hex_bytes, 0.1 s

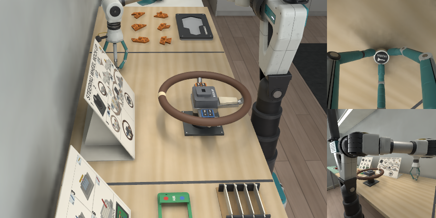R -200 937 1660, 0 100 0, -11 0 99, 30, tips 0 -21 198, 18 10 199, -19 11 199. Base. Camera 957, 1 58 82, 100 -2 0

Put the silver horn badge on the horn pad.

7C479770E7FF7FD7ABE92800800800800800800800800800800800800
